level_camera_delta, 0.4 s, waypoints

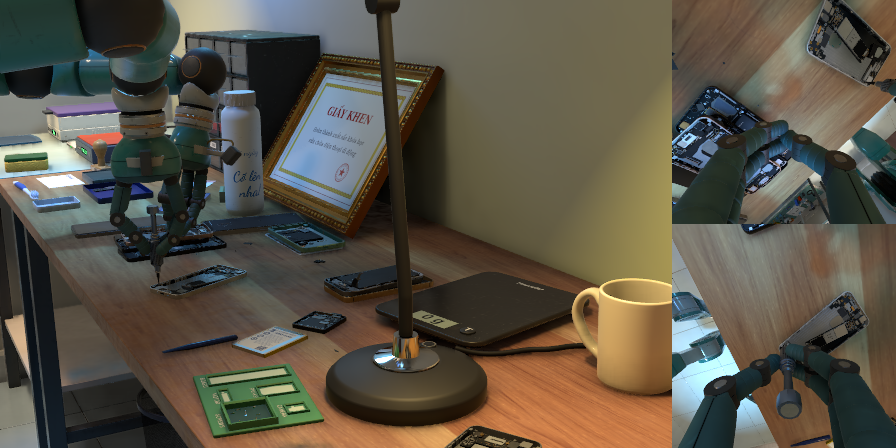R -254 326 1201, 1 100 0, 98 -1 20, 4, tips 0 -11 145, 12 10 146, -12 11 146. L -250 339 1356, -20 95 -24, -34 -30 -89, 0, tips 0 5 145, 12 -3 147, -12 -5 146. Base. Camera 391, -1 25 97, 100 2 0

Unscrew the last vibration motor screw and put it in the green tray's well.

R500502496499399501496t500521489i500486494m500482492 L501499499t500498500i500502499m500501499 B501500500
